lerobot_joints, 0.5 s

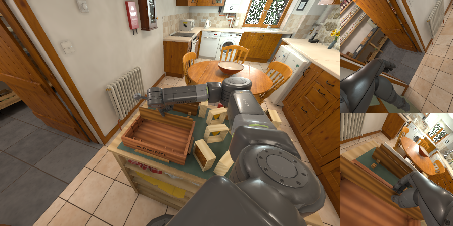R joints 84 58 -93 108 46 -97 109, 479 -361 148, 2 -6 -100, 53 -85 6, 0, tips 15 41 124, 23 55 126, 6 55 125, -10 40 59, -21 39 55. L joints -15 128 37 75 118 -77 9, 459 429 531, 0 0 -100, -100 0 0, 96, tips 15 12 123, 21 -106 124, 4 -106 125, -13 -107 122, -28 -104 102. Torso joints 366. Base. Head -40 41. Camera 58 -53 616, 57 -48 -66, -64 -77 0
{"right_j1.pos": 84.0, "right_j2.pos": 57.8, "right_j3.pos": -93.0, "right_j4.pos": 108.2, "right_j5.pos": 46.2, "right_j6.pos": -97.2, "right_j7.pos": 108.6, "right_grip.pos": 0, "right_thumb_x.pos": 15.0, "right_thumb_y.pos": 40.8, "right_thumb_z.pos": 124.4, "right_index_x.pos": 23.5, "right_index_y.pos": 54.9, "right_index_z.pos": 125.5, "right_middle_x.pos": 5.8, "right_middle_y.pos": 54.8, "right_middle_z.pos": 125.2, "right_ring_x.pos": -9.7, "right_ring_y.pos": 39.7, "right_ring_z.pos": 59.3, "right_little_x.pos": -20.9, "right_little_y.pos": 39.4, "right_little_z.pos": 55.3, "left_j1.pos": -14.7, "left_j2.pos": 128.1, "left_j3.pos": 36.8, "left_j4.pos": 75.1, "left_j5.pos": 118.1, "left_j6.pos": -76.8, "left_j7.pos": 9.2, "left_grip.pos": 100, "left_thumb_x.pos": 15.0, "left_thumb_y.pos": 12.0, "left_thumb_z.pos": 123.1, "left_index_x.pos": 21.1, "left_index_y.pos": -105.7, "left_index_z.pos": 124.2, "left_middle_x.pos": 4.0, "left_middle_y.pos": -106.2, "left_middle_z.pos": 125.3, "left_ring_x.pos": -12.6, "left_ring_y.pos": -106.9, "left_ring_z.pos": 121.5, "left_little_x.pos": -28.1, "left_little_y.pos": -104.4, "left_little_z.pos": 102.2, "t1.pos": 365.9, "forward.pos": 0.0, "left.pos": 0.0, "turn_left.pos": 0.0, "pan.pos": -39.7, "tilt.pos": 41.4}

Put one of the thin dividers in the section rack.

{"right_j1.pos": 80.8, "right_j2.pos": 57.6, "right_j3.pos": -96.5, "right_j4.pos": 107.6, "right_j5.pos": 42.4, "right_j6.pos": -92.6, "right_j7.pos": 112.9, "right_grip.pos": 0, "right_thumb_x.pos": 15.6, "right_thumb_y.pos": 48.3, "right_thumb_z.pos": 121.7, "right_index_x.pos": 22.9, "right_index_y.pos": 51.6, "right_index_z.pos": 124.0, "right_middle_x.pos": 6.0, "right_middle_y.pos": 51.3, "right_middle_z.pos": 123.6, "right_ring_x.pos": -9.8, "right_ring_y.pos": 39.8, "right_ring_z.pos": 58.7, "right_little_x.pos": -20.6, "right_little_y.pos": 39.1, "right_little_z.pos": 55.3, "left_j1.pos": -14.7, "left_j2.pos": 128.1, "left_j3.pos": 36.8, "left_j4.pos": 75.0, "left_j5.pos": 118.1, "left_j6.pos": -76.8, "left_j7.pos": 9.2, "left_grip.pos": 100, "left_thumb_x.pos": 15.0, "left_thumb_y.pos": 12.0, "left_thumb_z.pos": 123.1, "left_index_x.pos": 21.1, "left_index_y.pos": -105.7, "left_index_z.pos": 124.2, "left_middle_x.pos": 4.0, "left_middle_y.pos": -106.2, "left_middle_z.pos": 125.3, "left_ring_x.pos": -12.6, "left_ring_y.pos": -106.9, "left_ring_z.pos": 121.5, "left_little_x.pos": -28.2, "left_little_y.pos": -104.4, "left_little_z.pos": 102.2, "t1.pos": 365.5, "forward.pos": 0.0, "left.pos": 0.1, "turn_left.pos": 0.0, "pan.pos": -39.7, "tilt.pos": 41.3}
